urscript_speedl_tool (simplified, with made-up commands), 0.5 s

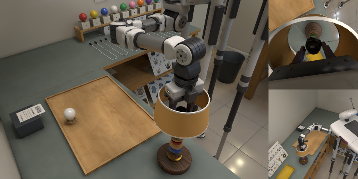R 143 491 503, 0 100 -1, 91 0 41, 57. Base. Camera 762, -2 61 79, 100 3 0

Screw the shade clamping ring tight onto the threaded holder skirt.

speedl(in_tool([0.000, 0.000, 0.000, 0.00, 0.00, 0.01]), a=5)
rq_move(160)
set_base([0.000, 0.000, 0.000])
